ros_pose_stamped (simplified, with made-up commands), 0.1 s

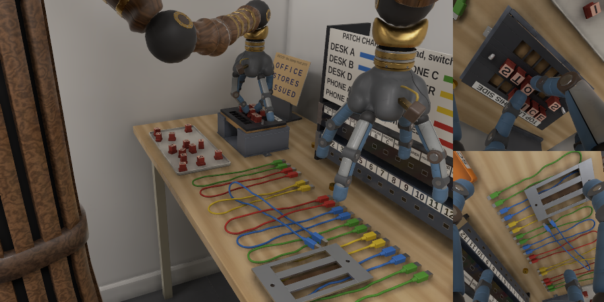R 359 -498 216, 0 0 -100, 0 100 0, 195, tips 0 -110 179, 109 0 179, 0 109 179, -109 0 179. L 652 74 121, -3 1 -100, -92 39 3, 15, tips 0 18 179, 137 0 165, 0 -17 179, -138 0 164. Camera -273 -792 550, 62 66 -42, 73 -69 0
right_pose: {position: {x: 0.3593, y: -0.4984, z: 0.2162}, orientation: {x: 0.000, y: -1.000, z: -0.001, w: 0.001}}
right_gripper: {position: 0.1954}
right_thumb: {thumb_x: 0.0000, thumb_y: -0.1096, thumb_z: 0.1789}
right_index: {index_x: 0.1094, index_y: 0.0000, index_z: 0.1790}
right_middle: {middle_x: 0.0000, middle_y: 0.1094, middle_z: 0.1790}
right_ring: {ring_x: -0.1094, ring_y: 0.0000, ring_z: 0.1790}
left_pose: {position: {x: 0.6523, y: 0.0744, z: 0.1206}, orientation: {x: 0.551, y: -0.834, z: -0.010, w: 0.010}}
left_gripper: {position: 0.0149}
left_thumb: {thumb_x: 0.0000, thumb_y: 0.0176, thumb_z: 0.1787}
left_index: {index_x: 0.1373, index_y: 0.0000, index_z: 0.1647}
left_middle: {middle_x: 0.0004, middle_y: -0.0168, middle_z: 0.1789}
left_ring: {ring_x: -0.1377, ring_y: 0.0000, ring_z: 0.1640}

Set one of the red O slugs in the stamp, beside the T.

right_pose: {position: {x: 0.3590, y: -0.4985, z: 0.2164}, orientation: {x: 0.000, y: -1.000, z: 0.000, w: 0.000}}
left_pose: {position: {x: 0.6526, y: 0.0741, z: 0.1169}, orientation: {x: 0.551, y: -0.835, z: -0.009, w: 0.009}}
left_gripper: {position: 0.0000}
left_thumb: {thumb_x: 0.0000, thumb_y: 0.0153, thumb_z: 0.1774}
left_index: {index_x: 0.1363, index_y: 0.0000, index_z: 0.1647}
left_middle: {middle_x: 0.0003, middle_y: -0.0134, middle_z: 0.1771}
left_ring: {ring_x: -0.1374, ring_y: 0.0000, ring_z: 0.1642}
